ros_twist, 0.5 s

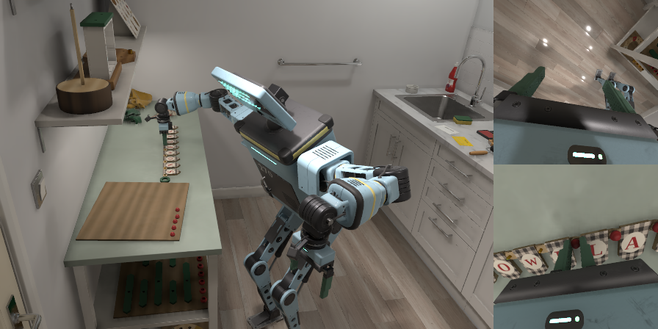R 261 -778 23, -1 0 -100, -40 -92 1, 16. L 428 579 214, 0 0 -100, 0 -100 0, 110. Base. Camera 1034 1158 977, -50 -73 -47, -84 55 4

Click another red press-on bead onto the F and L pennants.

right_twist: {linear: {x: -0.002, y: 0.001, z: 0.001}, angular: {x: 0.00, y: 0.00, z: 0.00}}
right_gripper: {position: 0.000}
left_twist: {linear: {x: 0.000, y: 0.000, z: 0.000}, angular: {x: 0.00, y: 0.00, z: 0.00}}
left_gripper: {position: 0.110}
cmd_vel: {linear: {x: 0.000, y: 0.000}, angular: {z: 0.000}}
